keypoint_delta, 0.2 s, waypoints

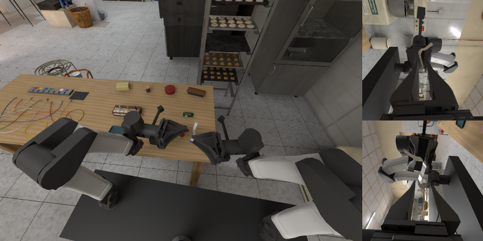R 51 471 266, -100 -2 -7, -2 100 -4, 26. L 12 465 310, 98 -3 -21, 0 -99 13, 16. Camera 648, 0 80 60, 100 0 0

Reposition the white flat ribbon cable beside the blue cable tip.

R502484505501502492501502496 L494499497502503514499498496
